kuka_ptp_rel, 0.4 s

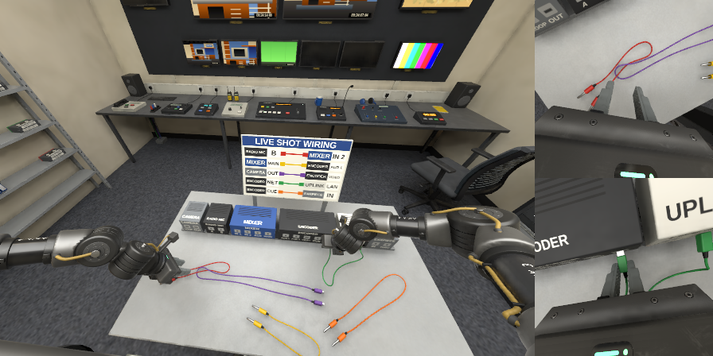R joints 69 32 -111 94 -45 -38 143, 535 -230 64, 38 0 -93, 0 -100 0, 14. L joints 60 70 -103 126 -35 -32 85, 364 332 131, 28 -24 -93, -64 -77 1, 35. Torso joints 917. Base. Camera 132 8 799, 74 7 -67, 9 -100 0

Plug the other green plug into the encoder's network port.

R: PTP_REL {A1 0.35, A2 -0.82, A3 0.16, A4 -2.67, A5 0.25, A6 1.89, A7 -0.90}
R: GRIP(0.0)
L: PTP_REL {A1 0.08, A2 -0.19, A3 0.02, A4 -0.20, A5 -0.17, A6 0.11, A7 0.15}
